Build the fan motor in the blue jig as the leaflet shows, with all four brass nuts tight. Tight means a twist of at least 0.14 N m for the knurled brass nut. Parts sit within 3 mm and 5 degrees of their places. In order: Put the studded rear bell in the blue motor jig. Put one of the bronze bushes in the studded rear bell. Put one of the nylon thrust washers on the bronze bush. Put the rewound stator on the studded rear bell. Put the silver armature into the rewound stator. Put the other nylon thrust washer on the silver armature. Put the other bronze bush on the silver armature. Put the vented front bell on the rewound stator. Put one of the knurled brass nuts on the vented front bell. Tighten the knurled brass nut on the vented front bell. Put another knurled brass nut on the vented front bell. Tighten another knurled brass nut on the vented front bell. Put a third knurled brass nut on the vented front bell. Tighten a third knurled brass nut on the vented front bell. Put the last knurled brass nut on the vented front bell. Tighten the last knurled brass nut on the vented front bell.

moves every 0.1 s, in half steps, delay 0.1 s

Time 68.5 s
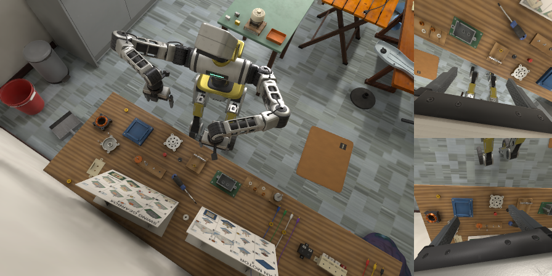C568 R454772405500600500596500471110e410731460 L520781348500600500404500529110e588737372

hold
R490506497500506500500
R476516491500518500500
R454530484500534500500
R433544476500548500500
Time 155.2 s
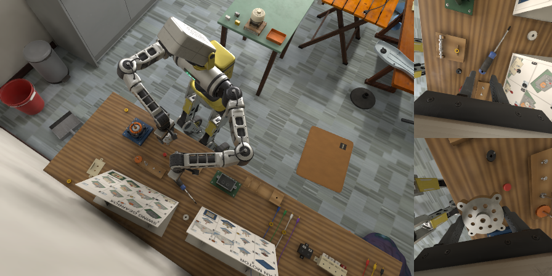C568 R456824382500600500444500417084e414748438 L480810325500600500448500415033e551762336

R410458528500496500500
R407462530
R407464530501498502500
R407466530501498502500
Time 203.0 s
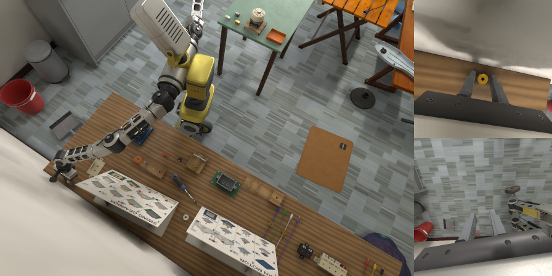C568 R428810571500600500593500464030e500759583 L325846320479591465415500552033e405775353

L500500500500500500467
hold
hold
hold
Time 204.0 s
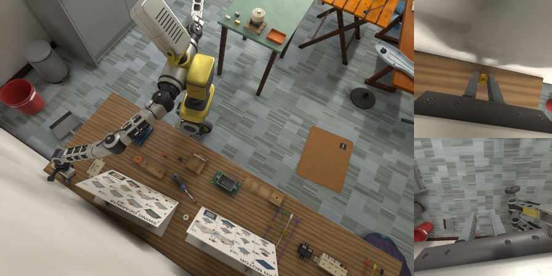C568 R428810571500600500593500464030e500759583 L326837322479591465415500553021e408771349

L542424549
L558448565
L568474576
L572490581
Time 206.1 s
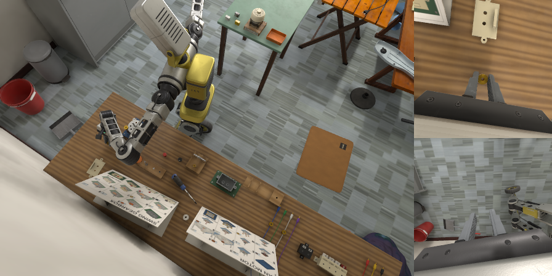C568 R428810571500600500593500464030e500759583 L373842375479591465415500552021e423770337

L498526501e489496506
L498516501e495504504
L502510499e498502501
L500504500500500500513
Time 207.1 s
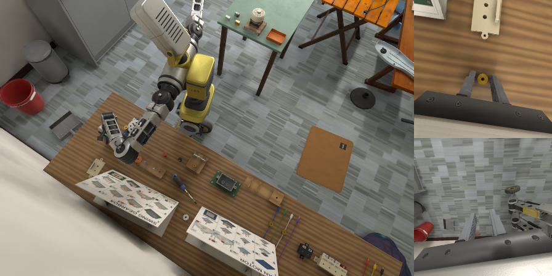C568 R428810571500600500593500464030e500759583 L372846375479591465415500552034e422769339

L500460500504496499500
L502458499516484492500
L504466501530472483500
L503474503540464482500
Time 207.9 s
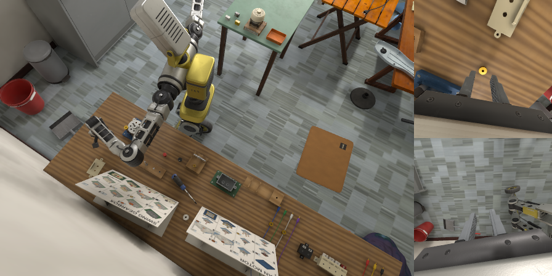C568 R428810571500600500593500464030e500759583 L373835376499600498402500521034e430766334

hold
hold
hold
L499522498
L499542498
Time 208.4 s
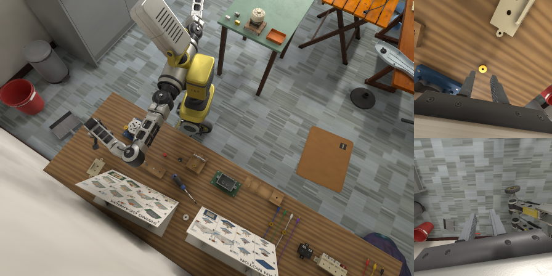C568 R428810571500600500593500464030e500759583 L373834376500600500402500520034e430766334

L502550499
L503544501
L500536500
L500526500
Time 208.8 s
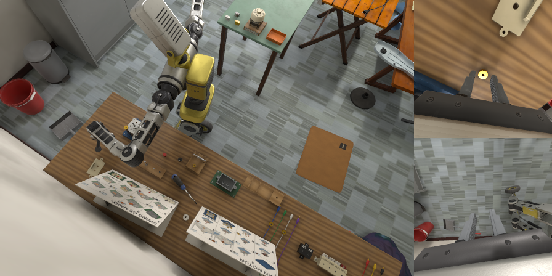C568 R428810571500600500593500464030e500759583 L373843376500600500402500520034e429767335

L500514500
hold
hold
L500500500500500500466
hold
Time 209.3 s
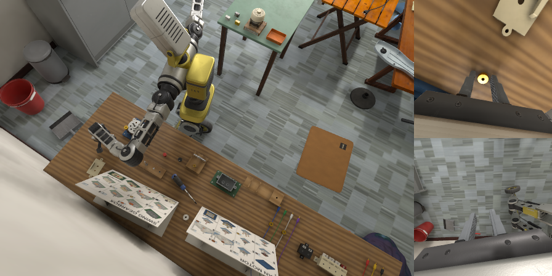C568 R428810571500600500593500464030e500759583 L373847376500600500402500520034e428768335

hold
hold
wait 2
L500478500
L501452502500498500500
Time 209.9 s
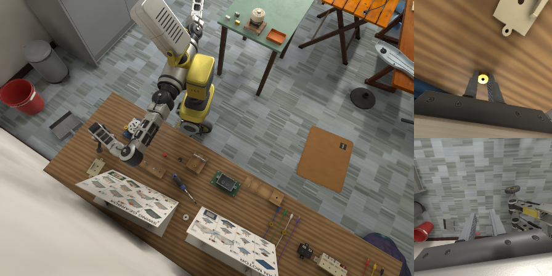C568 R428810571500600500593500464030e500759583 L373847376500600500402500520021e428768335

L502424512500494500500
L505410526499486498500
L510414549499474498500
L513430569500462500500
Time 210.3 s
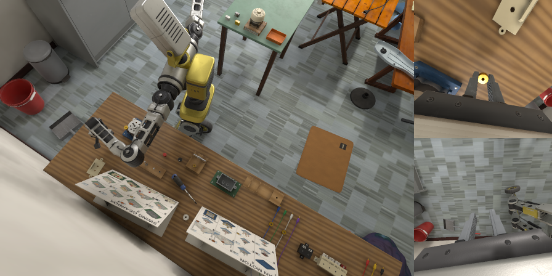C568 R428810571500600500593500464030e500759583 L374830380500600500401500512021e429766335

L516454585500454500500
L519472593502450499500
L520482597502448499500e440492535
Re499494498 L518482597500446500500e436488543
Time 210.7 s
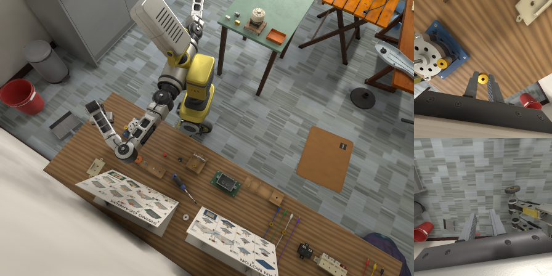C568 R428810571500600500593500464030e500759583 L377822395500600500401500483021e421766339

L518484597500446500500
L520484595500446500500
L520484595502446499500
L520484597502448499500
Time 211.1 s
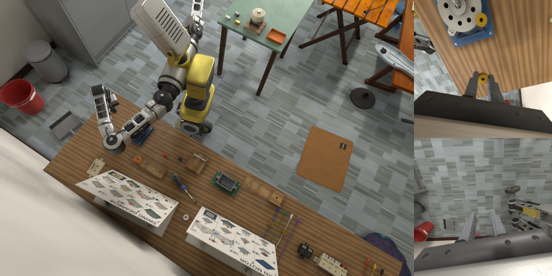C568 R428810571500600500593500464030e500758583 L381818416500600499415499447021e407764349

L520484597502448499500
L520482597500446500500e447484579
L518482595500446500500e452478588
L518482595500446500500
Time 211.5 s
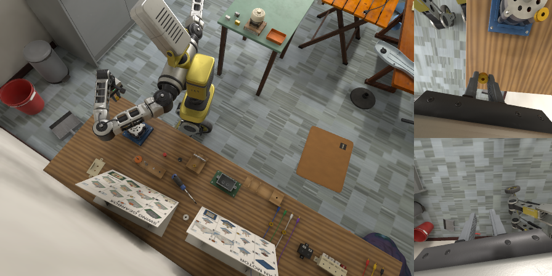C568 R428810571500600500593500464030e500758583 L385814437500600500442500419021e395762365

L518484597502446499500
L520486595502448499500
L518494591500450500500
L518504585501452502500
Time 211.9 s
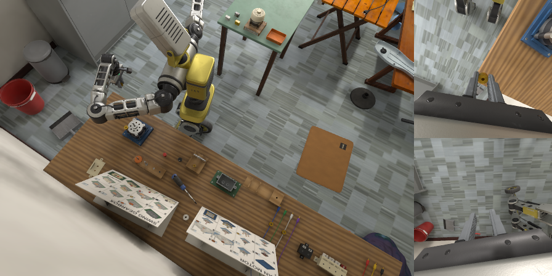C568 R428810571500600500593500464030e500758583 L389811457500600500477500403021e387758385

L514512565501464502500
L508514542502476499500
L503510520502488499500
hold
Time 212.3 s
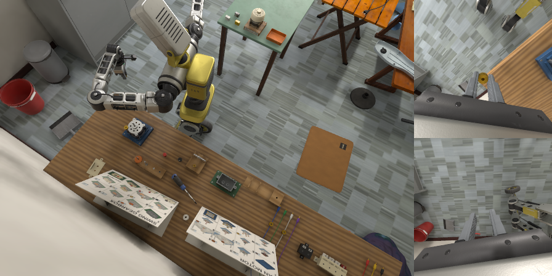C568 R428810571500600500593500464030e500758583 L392813472500600500506500400021e385759401

hold
hold
L500500500 B497500501
B490500504
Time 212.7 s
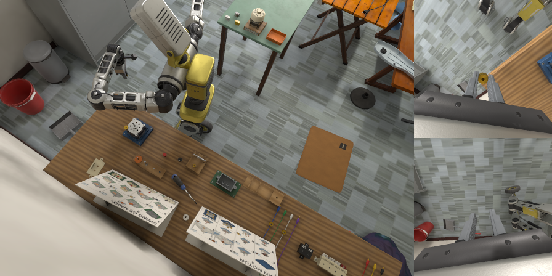C568 R428810571500600500593500464030e500758583 L392813472500600500506500400021e385759400

B480500508
B469500513
B459499517
B450499520
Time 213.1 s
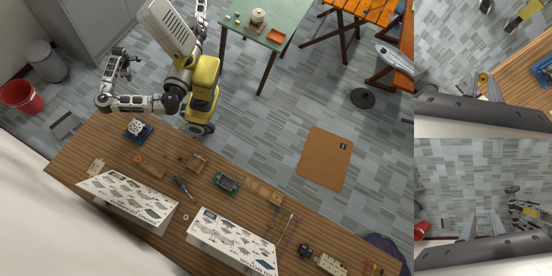C568 R434810566500600500594500467030e504758581 L401814467500600500509500400021e393759396

B443499522
B438499524
B435498526
R500500500 B432498528
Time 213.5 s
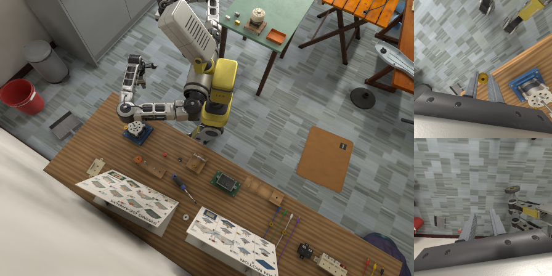C568 R453810555500600500597500475030e523758575 L428813453500600500517500401021e428759381

B432498528
B434498527
B437499525
B442499523
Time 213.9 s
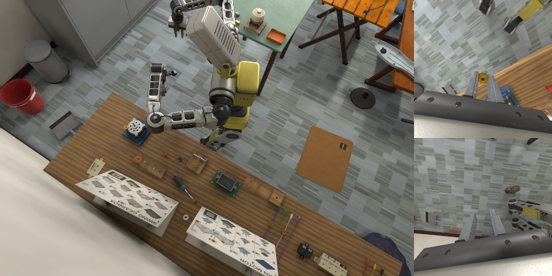C568 R473810545500600500598500482030e540758570 L456813441500600500525500403021e462759369

B449499521
B457499518
B466500514
B476500509
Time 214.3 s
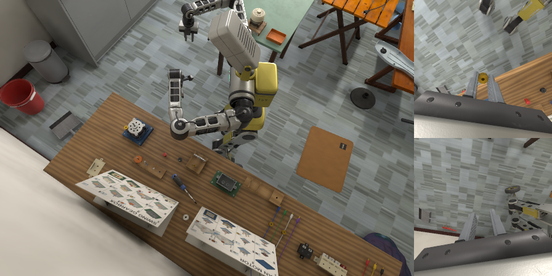C568 R485810539500600500599500487030e550758568 L473813435500600500529500404021e481759364

B486500505
B497500505
B508500512
B519500525
